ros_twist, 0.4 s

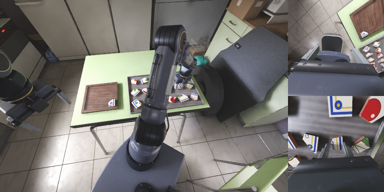R 47 -658 27, 1 0 -100, -68 -73 0, 44. L 373 -59 318, 0 0 -100, 0 -100 0, 110. Base. Head -60 55. Camera 7 -65 686, 28 -49 -82, -87 -49 0

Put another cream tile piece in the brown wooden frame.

right_twist: {linear: {x: 0.020, y: 0.020, z: 0.067}, angular: {x: 0.01, y: 0.00, z: -0.09}}
right_gripper: {position: 0.033}
left_twist: {linear: {x: 0.000, y: 0.000, z: 0.000}, angular: {x: 0.00, y: 0.00, z: 0.00}}
left_gripper: {position: 0.110}
cmd_vel: {linear: {x: 0.000, y: 0.000}, angular: {z: 0.000}}
head: {pan: 0.00, tilt: 0.00}
